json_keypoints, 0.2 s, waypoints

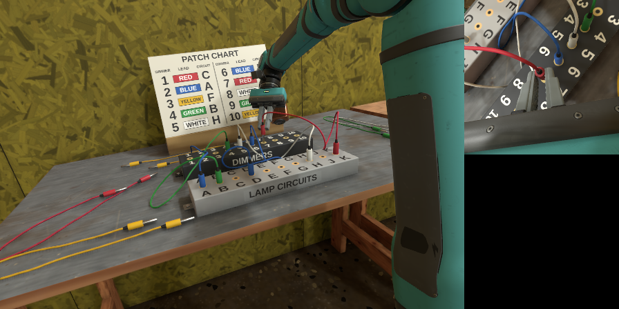R 615 -114 97, -37 53 -76, 82 57 0, 12. Camera 4 355 312, 81 -46 -36, -53 -84 -11
{"arm": {"points": [659.7, -178.0, 188.0, 602.0, -123.5, 96.6, 628.1, -105.4, 96.5]}}

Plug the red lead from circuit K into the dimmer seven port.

{"arm": {"points": [660.1, -177.6, 180.5, 607.2, -119.9, 89.0, 623.8, -108.4, 88.9]}}
